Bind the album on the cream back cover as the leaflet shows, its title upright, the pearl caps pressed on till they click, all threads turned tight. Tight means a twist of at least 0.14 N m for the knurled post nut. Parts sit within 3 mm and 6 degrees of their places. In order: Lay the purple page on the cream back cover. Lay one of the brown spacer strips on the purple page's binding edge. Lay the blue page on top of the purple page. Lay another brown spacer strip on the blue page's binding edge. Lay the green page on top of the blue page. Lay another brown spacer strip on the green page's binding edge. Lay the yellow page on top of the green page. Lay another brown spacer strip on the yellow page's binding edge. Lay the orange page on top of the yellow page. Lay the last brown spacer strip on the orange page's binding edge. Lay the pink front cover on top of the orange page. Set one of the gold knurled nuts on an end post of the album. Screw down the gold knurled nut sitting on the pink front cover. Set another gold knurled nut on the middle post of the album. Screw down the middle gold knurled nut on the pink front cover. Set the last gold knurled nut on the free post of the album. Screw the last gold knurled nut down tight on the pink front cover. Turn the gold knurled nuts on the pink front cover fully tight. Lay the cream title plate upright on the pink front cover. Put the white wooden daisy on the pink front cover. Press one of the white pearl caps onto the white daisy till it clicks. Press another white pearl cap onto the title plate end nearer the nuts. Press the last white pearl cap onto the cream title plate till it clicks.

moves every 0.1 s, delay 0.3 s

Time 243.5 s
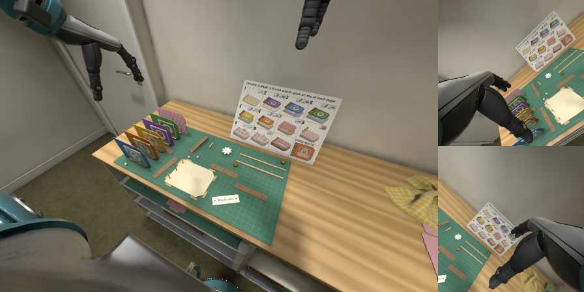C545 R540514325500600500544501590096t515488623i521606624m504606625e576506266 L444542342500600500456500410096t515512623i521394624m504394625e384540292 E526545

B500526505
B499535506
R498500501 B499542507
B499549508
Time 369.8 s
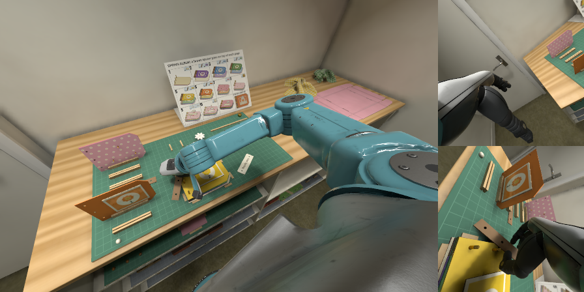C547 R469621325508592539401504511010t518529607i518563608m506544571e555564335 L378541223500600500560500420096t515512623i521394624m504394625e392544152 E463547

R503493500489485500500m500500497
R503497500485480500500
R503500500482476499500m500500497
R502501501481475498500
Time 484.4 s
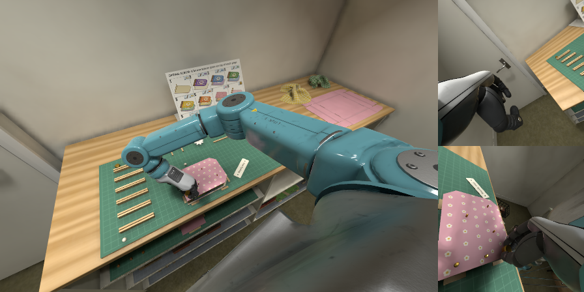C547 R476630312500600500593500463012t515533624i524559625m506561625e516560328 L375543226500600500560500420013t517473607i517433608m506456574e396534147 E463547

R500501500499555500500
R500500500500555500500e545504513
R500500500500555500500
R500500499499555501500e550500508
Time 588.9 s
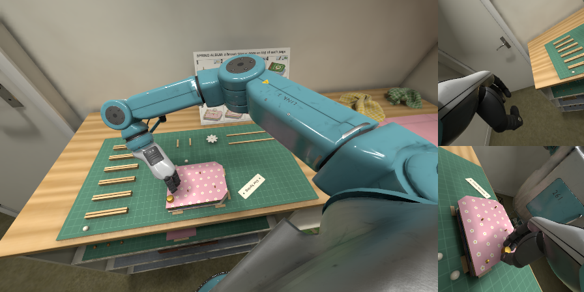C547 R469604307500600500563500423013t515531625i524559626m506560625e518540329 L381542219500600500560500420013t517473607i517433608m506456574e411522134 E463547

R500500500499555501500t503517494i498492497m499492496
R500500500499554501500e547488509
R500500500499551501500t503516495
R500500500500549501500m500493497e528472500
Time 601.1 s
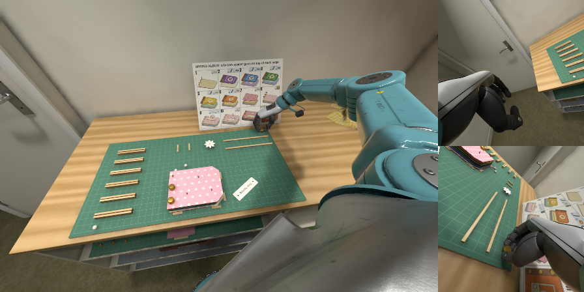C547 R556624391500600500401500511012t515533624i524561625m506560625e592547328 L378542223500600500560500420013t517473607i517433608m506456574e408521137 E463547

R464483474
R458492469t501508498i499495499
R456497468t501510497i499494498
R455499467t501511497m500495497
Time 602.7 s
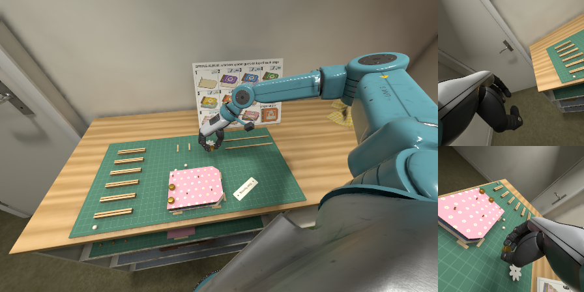C547 R497609346501600500402501482012t516533624i525560625m507560625e584540332 L378542223500600500560500420013t517473607i517433608m506456574e408521137 E463547

R478500484500463500500t501511497e454504508
R479500485500463500500e452503505
R479500485500463500500e450504502
R479501484500464500500e448504499
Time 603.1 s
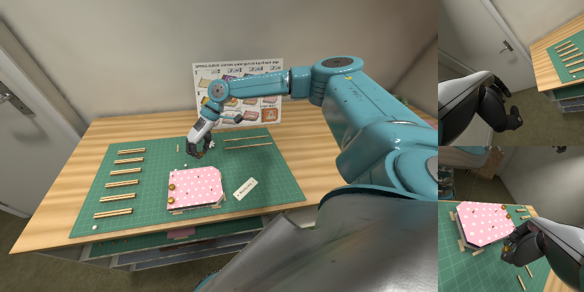C547 R488609340501600500421501439012t516533624i524561626m506560625e568543338 L378542223500600500560500420013t517473607i517433608m506456574e407521137 E463547

R478500484500464500500e447503495
R478500484500463500500e448503490
R479501484500463500500e448503486
R480503485501464500500e450503483
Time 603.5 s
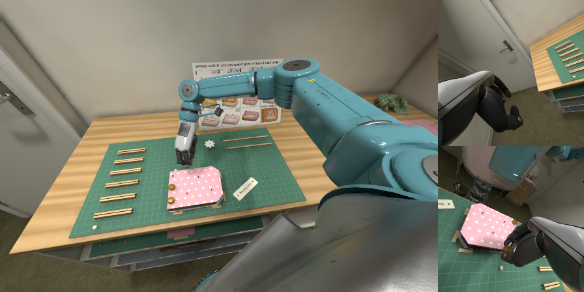C547 R478610333500600500471500404012t516533624i524561625m506560625e547545339 L378542223500600500560500420013t517473607i517433608m506456574e407521137 E463547

R481506486501465500500e453504480
R485509489501471500500e462505481
R489511493501478500500e473506484
R495508496500488500500t500508498i499495499m500497499e485504491
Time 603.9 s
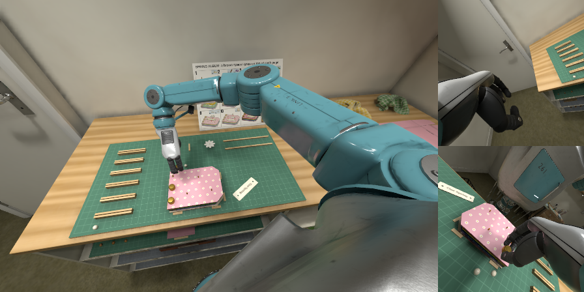C547 R469610326500600499525499403012t516533624i524561625m506560625e525546333 L378542223500600500560500420013t517473607i517433608m506456574e407521137 E463547

R499503499500496500500
hold
R500500500
hold
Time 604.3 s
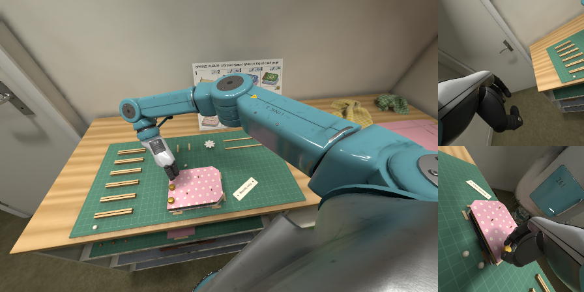C547 R464614322500600499555499417012t515533624i524561626m506560625e512549327 L378542223500600500560500420013t517473607i517433608m506456574e408521137 E463547

hold
hold
R500502500
R500505500
R500506500
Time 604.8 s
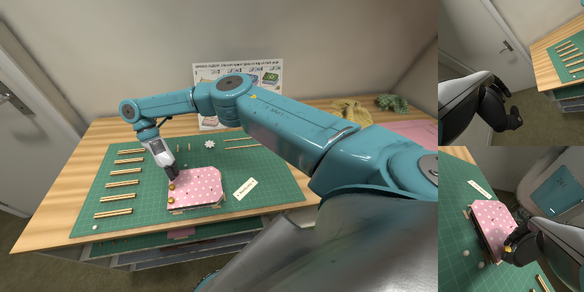C547 R464614322500600500555500417013t515533625i524561626m506560625e512548327 L378542223500600500560500420013t517473607i517433608m506456574e408521137 E463547

R500506500
hold
hold
Rt500509497i499495498
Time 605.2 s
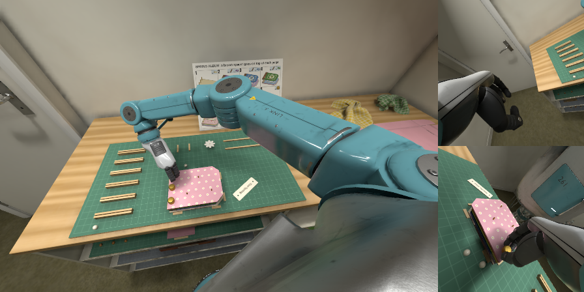C547 R464616323500600500555500417013t515533625i524560626m506560625e512549326 L378542223500600500560500420013t517473607i517433608m506456574e407521137 E463547

Rt501510497i499494498m500496499
Rt501511497
hold
Rm500496498
hold
R500501500500501500500t501513496i499493498m500495498
R500501500500507500500t501516494i499492497m500494497
R500501500500517500500
R500501500500533500500t502516495i498492497
R500501500500547500500t502513496i498493498m500494498e540499520
R500500500500553501500t502512497i498494498m500495499
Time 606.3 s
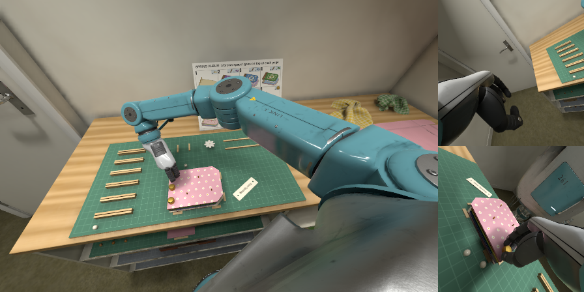C547 R464617323500600500552500414011t515533624i524560625m506560625e513550327 L378542223500600500560500420013t517473607i517433608m506456574e408521137 E463547

R500500500500554501500t503514496i499493498m500495498e551495519
R500501500499554501500t503515495i499492497m499494497
R500501500499554501500t503516495m499493497e546488510
R500500501499549500500
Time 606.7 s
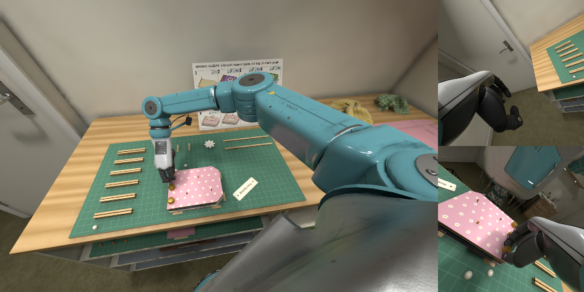C547 R464617323500600501493501400012t514533624i524560625m507560625e528550334 L378542223500600500560500420013t517473607i517433608m506456574e407521137 E463547

R499500501500543500500m500494498e522475503
R499500500500538501500e510468501
R499500500500531501500
R499500500499525501500
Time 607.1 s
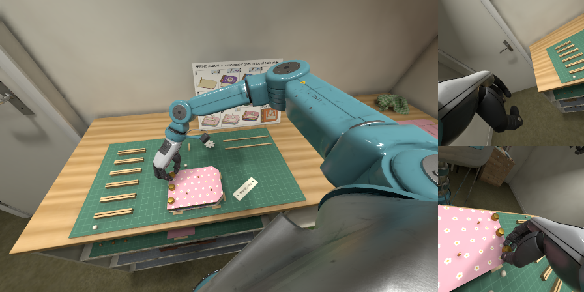C547 R464617323501600500426501433011t515533624i524560625m506559625e546545339 L378542223500600500560500420013t517473607i517433608m506456574e407521137 E463547

R500500500499522500500e497485498
R500500499499522500500e507505501
R499501498499527500500e514528503
R499501499500537500500e514544502
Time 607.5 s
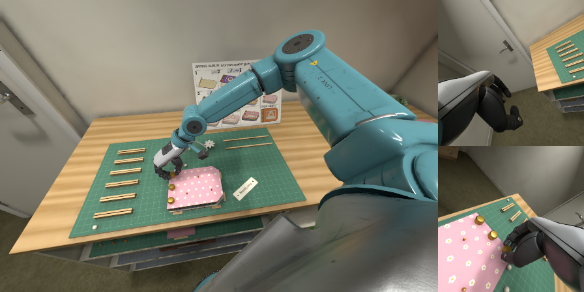C547 R464617322500600500403501474011t515533624i524560625m507559625e548531338 L378542223500600500560500420013t517473607i517433608m506456574e407521137 E463547

R500500501500546500500
R500500502500552500500
R499500502501554500500e471521497
R499500502501555500500
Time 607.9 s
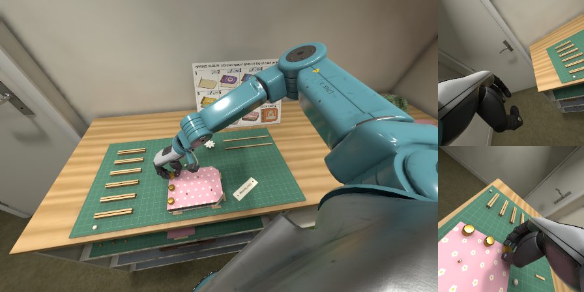C548 R464617322501600499401501514011t514533624i524559625m507560625e552541339 L378542223500600500560500420013t517473607i517433608m506456574e407521137 E463547

R499500501500555500500e453513490
R500500501500556500500e451510487
R500500501500556499500t504516495i498492498e453509484
R500500500500555498500e454498482
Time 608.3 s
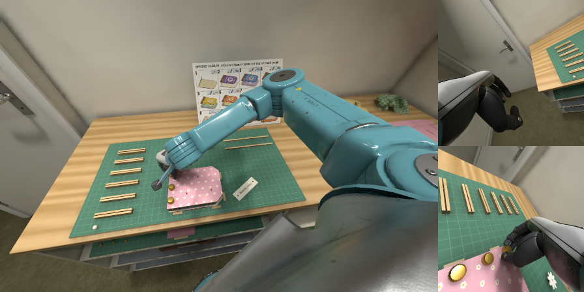C547 R464617322500600499439501579011t515533624i524559625m507559625e542551338 L378542223500600500560500420013t517473607i517433608m506456574e407521137 E463547

R501500500500550498500e458486483
R501500500501531499500
hold
hold
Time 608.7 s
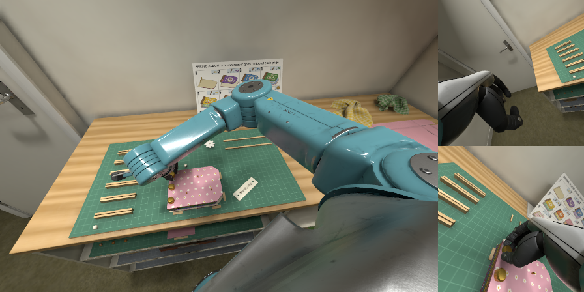C547 R464617322499600499515501599011t515533624i524559625m507559625e523553332 L378542223500600500560500420013t517473607i517433608m506456574e407521137 E463547

Rt502514496i498493498m500495498
R500500500t501511497i499495498m500497498e499495500
R500499500499497499500t500503499i500498499m500499499e499491501
R500498500500490500500t500499500i500501500m500501500e502486503
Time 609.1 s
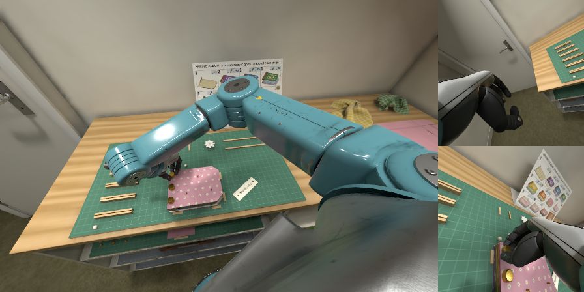C547 R464617322499600500541500591011t516533624i524560625m507559625e517551329 L378542223500600500560500420013t517473607i517433608m506456574e407521137 E463547

R500498501500471500500t500499500i500501500m500501500e513480509
R500498500500454500500t500499500i500502500m500502500
R501499500500446500500t500498500i500502500m500502500
R500500500500444500500t500497500i500503500m500503500
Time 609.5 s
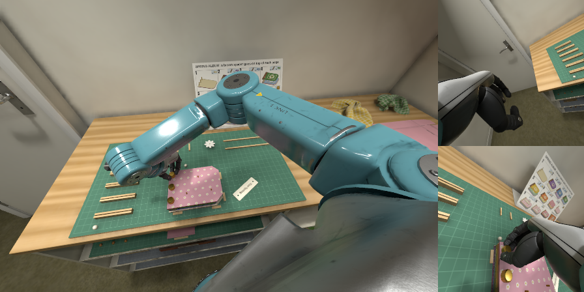C547 R464617322500600500535500594014t516531625i524561625m507560625e517547329 L378542223500600500560500420013t517473607i517433608m506456574e407521137 E463547

R500500500500444500500
R500500499499445500500t499500500i500502500m500502500e545486510
R501500500499445500500
R501500500500446500500e528480502
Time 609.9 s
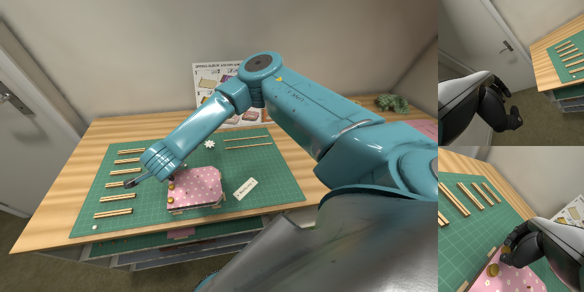C547 R464616323500600500463500593019t516529625i524563625m507563625e531540336 L378542223500600500560500420013t517473607i517433608m506456574e407521137 E463547

R500500500499454501500
R499500500499461501500e495467495
R500500499499465500500
R500499501499475500500e466456483
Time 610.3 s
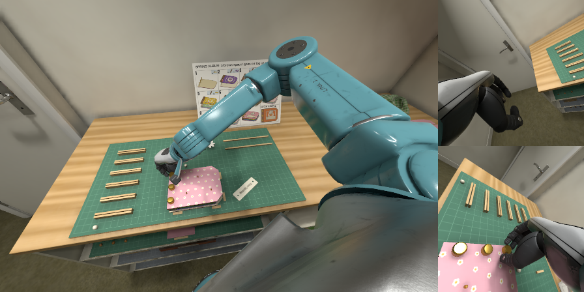C547 R464617322501600500407501537021t515528625i524565625m507565625e546534338 L378542223500600500560500420013t517473607i517433608m506456574e407521137 E463547

R498498503500486501500e484483492 Le500500500
R498499502501491501500
R500500500500491500500
R500500500500491500500
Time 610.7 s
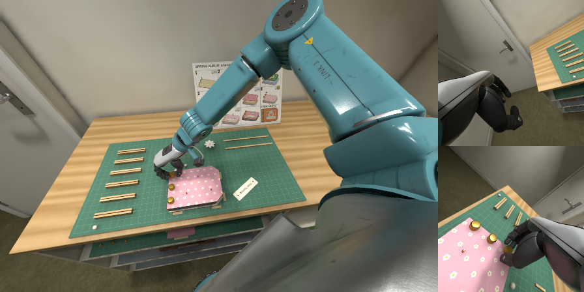C547 R464616322501600499401501488022t515529625i524565626m507565626e538518334 L378542223500600500560500420013t517473607i517433608m506456574e408521137 E463547

R500500500500491500500
R500500500500491500500
R501500500500490500500
R500500500500490500500e508520503
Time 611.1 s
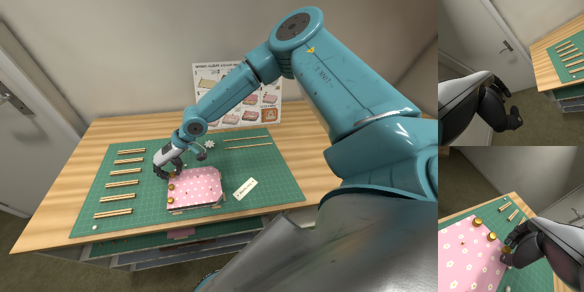C548 R464616322500600500403500476021t515529625i524565626m507565625e544526337 L378542223500600500560500420013t517473607i517433608m506456574e407521137 E463547

R500500500500491500500
R500500501500492500500
R500500500500490500500e502516501
R500501500500476500500e497530500
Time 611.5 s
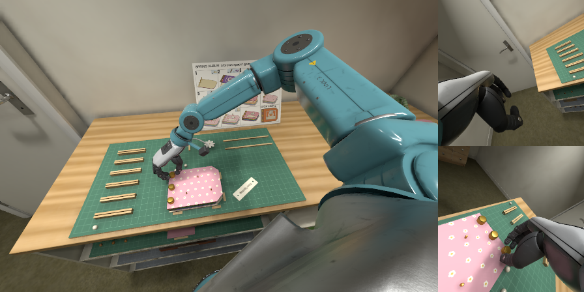C547 R464616322500600500408500461021t515529625i524565626m507565625e548534339 L378542223500600500560500420013t517473607i517433608m506456574e407521137 E463547

R500501501500459500500
R500500500500449500500
R499500499500446500500
R499500499500444500500e448507486
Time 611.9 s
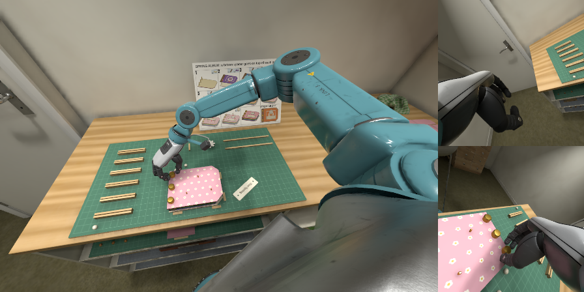C547 R464616322500600500415500448021t515529625i524565626m507565625e548542339 L378542223500600500560500420013t517473607i517433608m506456574e407521137 E463547

R500501499501444499500
R500500500501444499500e446497477
R499500500501445499500
R499499501501460500500
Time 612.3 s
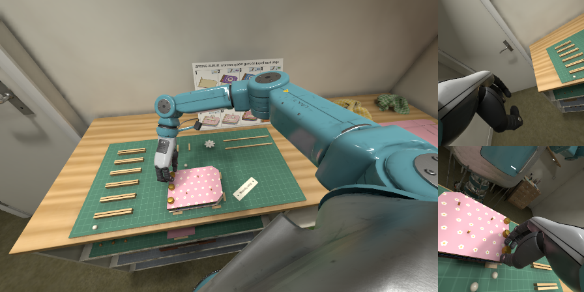C547 R464616322499600499482499402021t515529625i524565626m507565625e532551335 L378542223500600500560500420013t517473607i517433608m506456574e407521137 E463547

R500500500
R500500501502496499500
Re497495499
R499500500501500500500
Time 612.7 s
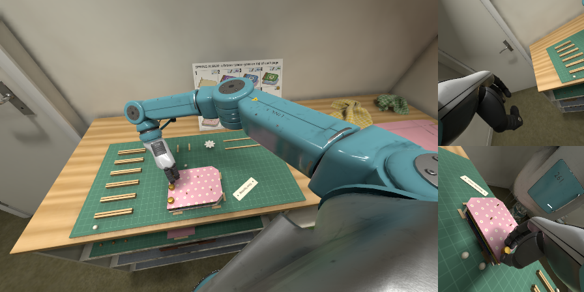C547 R464616322500600498553499415021t515528625i524565626m507565625e513551327 L378543223500600500560500420013t517473607i517433608m506456574e407521138 E463547

hold
Rt500503500i500498500m500499500
Rt500507500i500494500m500495500
R500501500500502500500m500495500
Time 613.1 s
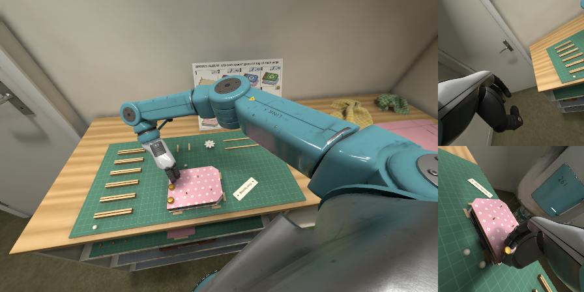C547 R464616322500600500556500417021t515529625i524565626m507565625e512549326 L378542223500600500560500420013t517473607i517433608m506456574e407521137 E463547

Rt500501500i499494500m500494500
R501501500500502500500t500500499i499494500m500499500
R500501500500506500500t500509498i499498499m500498499
R500501500500512500500t501516496i499497498m499496498
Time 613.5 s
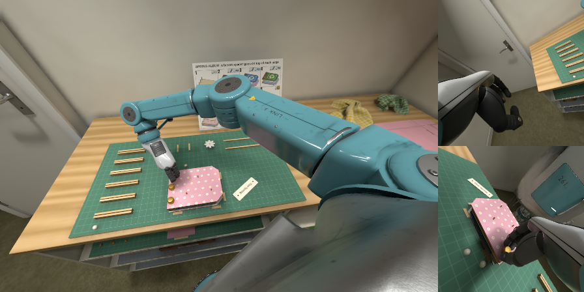C547 R464616323500600500555500416014t515531625i524560626m507561626e512549326 L378542223500600500560500420013t517473607i517433608m506456574e407521137 E463547

R500500500500525500500t502519494i499495497m499493497
R500500500500541500500i499494498e534499518
R501500500500551500500i499493498
R501499500500555500500t502517494i498492497m500492496e552495520
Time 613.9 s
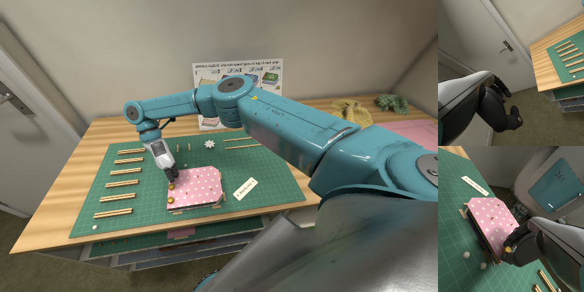C547 R464616323500600500546500411012t515532625i524559626m507560626e514550328 L378542223500600500560500420013t517473607i517433608m506456574e407521137 E463547

R500499500500555501500t502516495
R500499500500555501500e550488511
R500499501499551501500
R500499501499545501500e527478504
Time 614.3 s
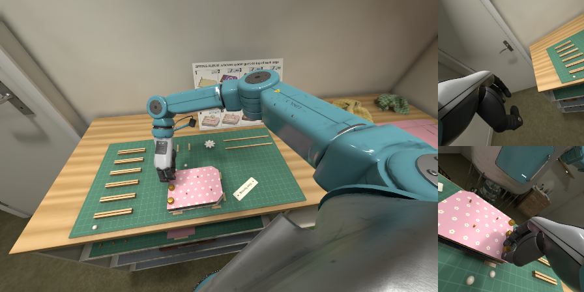C547 R464617322501600501490501401010t515534624i524559625m506560626e531549335 L378542223500600500560500420013t517473607i517433608m506456574e407521137 E463547

R499499500500540501500
R499499500500532501500e501465499
R500499500499525501500
R500499500499521500500e491474496
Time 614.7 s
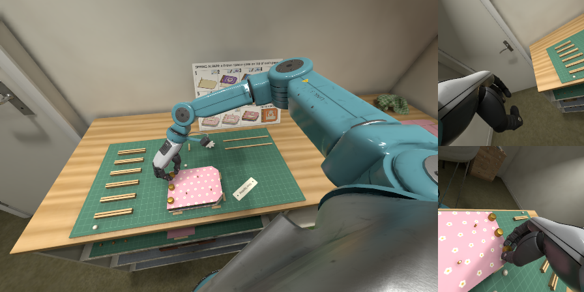C547 R464617323501600500419501442011t515534624i524559625m506560625e547543339 L378542223500600500560500420013t517473607i517433608m506456574e407521137 E463547

R500499500499520500500e500492499
R500499499500520500500e508510502
R500500499500528500500e517536504
R500500500500540500500
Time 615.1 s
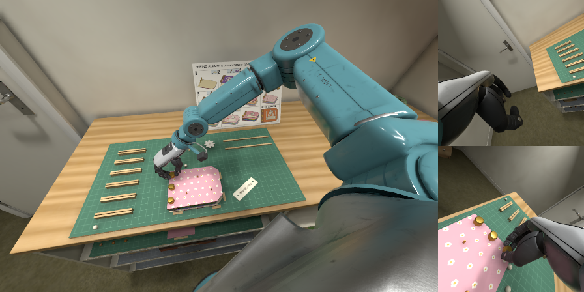C547 R464617323501600500402501478011t515534625i524559625m506560625e546530338 L378543223500600500560500420013t517473607i517433608m506456574e407521137 E463547

R500499502500548501500
R499499502501552501500
R499499501500555500500
R499499501500556500500e458518493
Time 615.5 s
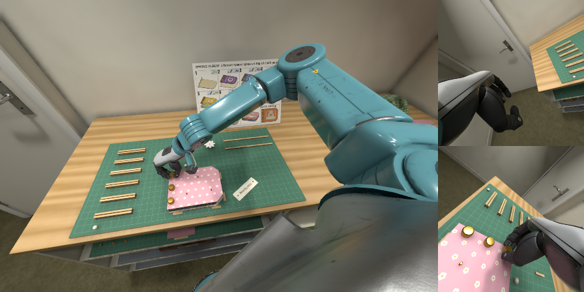C547 R464617322501600499402501520010t515534624i524559625m506560625e551540339 L378542223500600500560500420013t517473607i517433608m506456574e407521137 E463547

R500500501501555500500e452511489
R500499501501555499500e452510486
R500499501500555499500e454506483
R501500500500555499500e454493482
